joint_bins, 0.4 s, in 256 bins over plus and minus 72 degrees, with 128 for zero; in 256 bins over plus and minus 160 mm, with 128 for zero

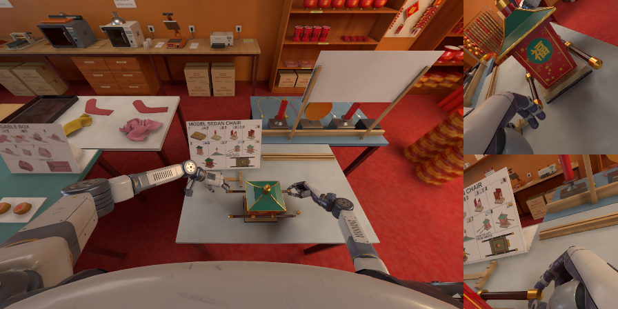R joints -2 25 6 65 104 -54 -31, 474 -298 878, 8 86 -51, 100 -9 0, 2, tips 15 35 124, 16 59 125, 7 45 62, -10 43 56, -22 42 51. L joints 48 32 -87 72 112 -38 -79, 482 65 871, 0 -14 -99, 0 99 -14, 55, tips 15 -13 124, 24 -86 126, 6 -80 125, -10 -40 66, -21 -39 59. Torso joints 907. Base. Head 0 51. Camera 126 0 1612, 63 0 -78, 0 -100 0

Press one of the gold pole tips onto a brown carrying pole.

128 128 128 128 128 128 128 0 128 128 128 128 128 128 128 128 128 128 128 128 128 128 128 128 128 128 128 128 128 128 151 128 128 128 129 132 128 128 128 128 128 128 128 128 128 128 128 128 128 128 128 128
